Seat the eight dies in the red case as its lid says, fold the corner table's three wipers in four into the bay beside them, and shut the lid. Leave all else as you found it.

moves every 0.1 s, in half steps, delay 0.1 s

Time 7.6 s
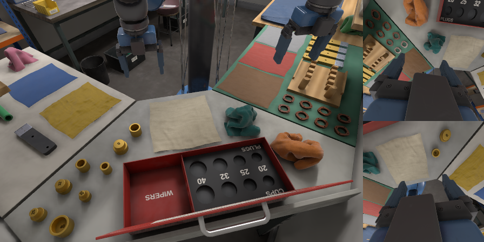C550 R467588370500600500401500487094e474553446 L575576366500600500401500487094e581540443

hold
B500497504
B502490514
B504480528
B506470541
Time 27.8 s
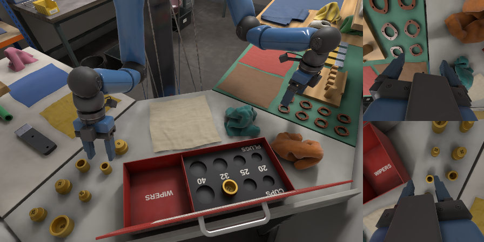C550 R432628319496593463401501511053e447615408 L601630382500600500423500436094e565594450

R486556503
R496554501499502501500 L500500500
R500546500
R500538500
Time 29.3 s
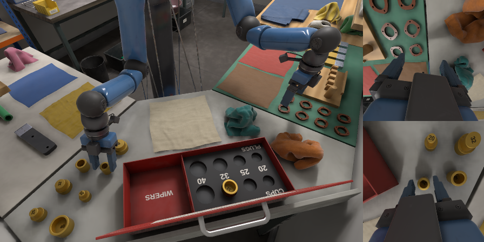C550 R430647320495593463401500513042e448617416 L601630382500600500423500436094e565594450

R499498501500500500469
hold
hold
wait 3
R500484500
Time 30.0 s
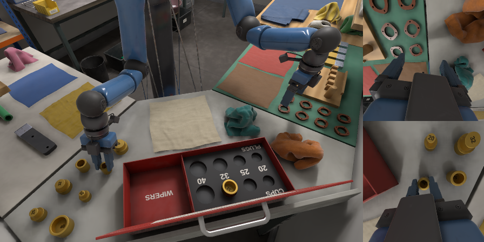C550 R429647320495593463401500513030e448617416 L601630382500600500423500436094e565594450

R503466500
R517452497500498500500
R533442496500494500500
R555436494501490499500
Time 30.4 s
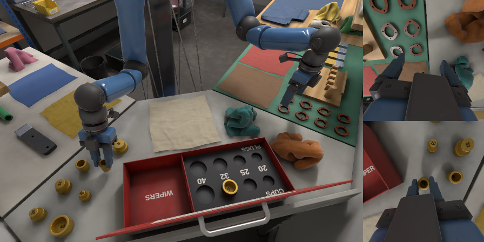C550 R432639320495593463401500512030e448617414 L601630382500600500423500436094e565594450

R574434492501488499500
R582436492500488500500
R584440491500488500500
R591452490500486500500
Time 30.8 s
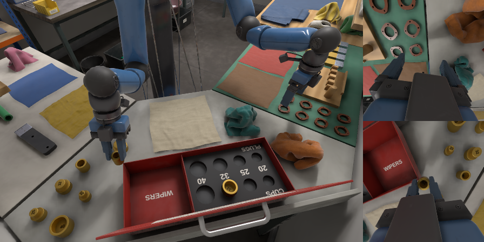C550 R447625318498593463400499503030e451615408 L601630382500600500423500436094e565594450

R598466488500484497500
R601482488499484499500
R603492488500484500500
R603498488500484500500
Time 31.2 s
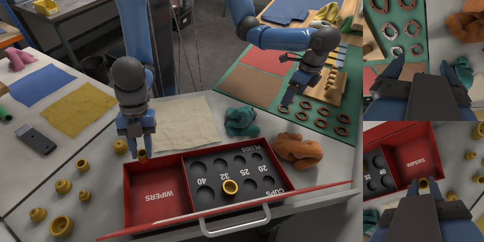C550 R470619315503593463400500491030e457612401 L601630382500600500423500436094e565594450

R602498490500484497500
R602500490500484497500
R603498488500484500500
R605500490500484500500
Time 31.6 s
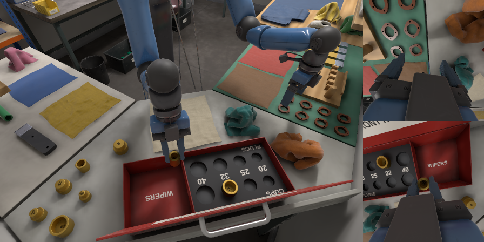C550 R492619312508593464402500479030e465609397 L601630382500600500423500436094e565594450

R602500490499484499500
R602498490499484499500
R603498488500484500500
R602498490500484500500
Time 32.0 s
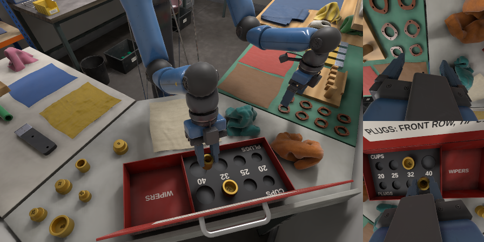C550 R515619310512593465405500468030e475605393 L601630382500600500423500436094e565594450

R602498490499484499500
R602498490499484499500
R602498490500484500500
R602498490500484500500
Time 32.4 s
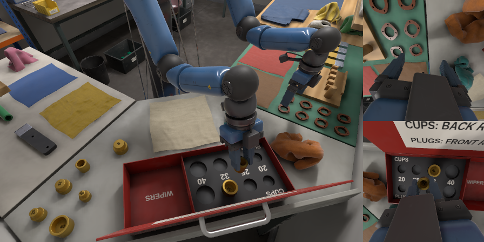C550 R538619307516593466410500457030e486597388 L601630382500600500423500436094e565594450

R596500490500484497500
R578508491500488497500
R557518495499492499500
R530530496
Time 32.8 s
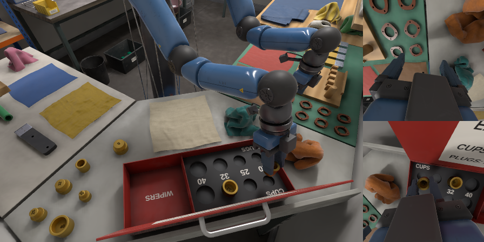C550 R558620305519593469415500448030e496587383 L601630382500600500423500436094e565594450

R510538499500498500500
R501538499
R499532499
R497518500
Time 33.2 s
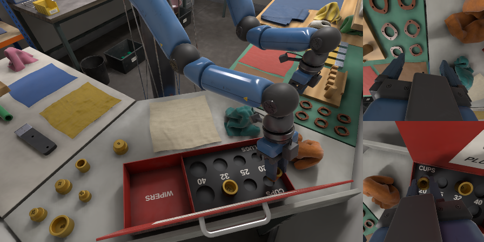C550 R561628305520593469416500446030e498586383 L601630382500600500423500436094e565594450

hold
hold
hold
R500504500
R499512499
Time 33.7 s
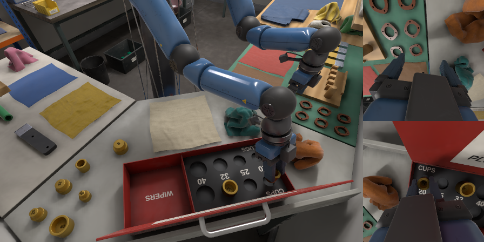C550 R561630305520593469416500446030e498586384 L601630382500600500423500436094e565594450

R499514499
R500514500
R500512500
R500512500
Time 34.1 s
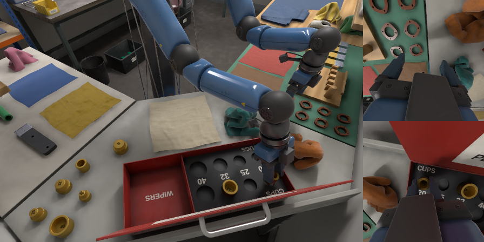C550 R560633304520593469416500446030e498586384 L601630382500600500423500436094e565594450

R500512500
R500512500
R500510500
R499510501
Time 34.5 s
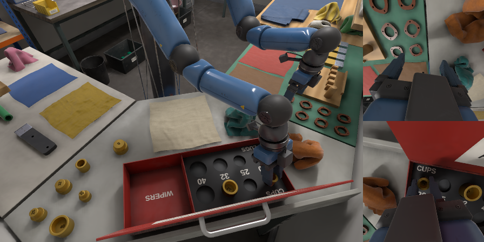C550 R561636304520593469416500446030e498586384 L601630382500600500423500436094e565594450

R499506501
hold
hold
R500500500500500500510
R500500500500500500508
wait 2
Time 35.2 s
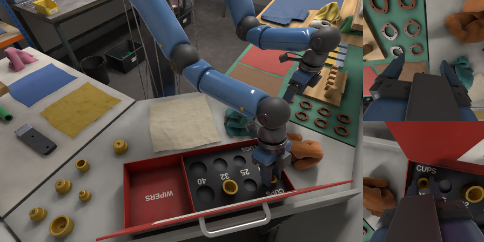C550 R560637304520593469416500446030e497587384 L601630382500600500423500436094e565594450

hold
hold
hold
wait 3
R500484500
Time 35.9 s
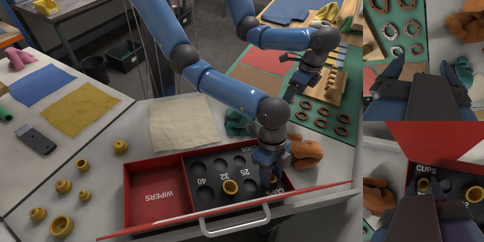C550 R560638304520593469416500446038e498587384 L601630382500600500423500436094e565594450

R499466501
R497448503
R490442501
R462454504500506500500
